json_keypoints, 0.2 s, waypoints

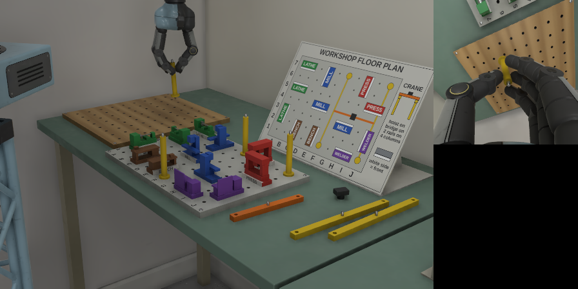R 729 -162 171, -2 5 -100, -46 89 5, 10, tips 0 -16 176, 30 7 178, 0 17 179, -30 9 177. Camera -813 -743 539, 90 26 -35, 28 -96 0
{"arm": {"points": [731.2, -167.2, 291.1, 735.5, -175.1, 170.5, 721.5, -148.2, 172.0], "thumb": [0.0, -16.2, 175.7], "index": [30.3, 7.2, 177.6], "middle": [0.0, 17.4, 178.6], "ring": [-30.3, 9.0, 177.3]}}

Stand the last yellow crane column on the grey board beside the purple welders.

{"arm": {"points": [674.7, -195.9, 290.9, 674.8, -199.4, 170.6, 667.5, -180.8, 171.7], "thumb": [0.0, -13.2, 174.6], "index": [30.3, 7.7, 177.5], "middle": [0.0, 12.9, 177.3], "ring": [-30.3, 9.1, 177.3]}}
